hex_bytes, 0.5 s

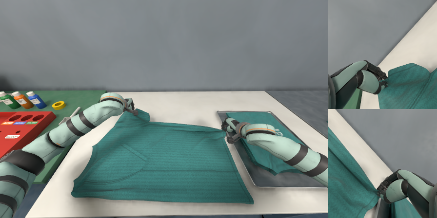R 312 458 364, 0 96 26, 0 -26 96, 0, tips 11 38 102, 16 47 104, 4 46 104. L -175 401 444, 0 98 22, 0 22 -98, 0, tips 12 -38 102, 20 -46 105, 5 -49 105. Base. Head 0 30. Camera 520, 0 66 75, 100 0 0

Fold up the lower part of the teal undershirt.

80473F7576698027FCFFF8008008008008008008008008007DFA696989558107FCFFF800800800800800800800800800800800800800800
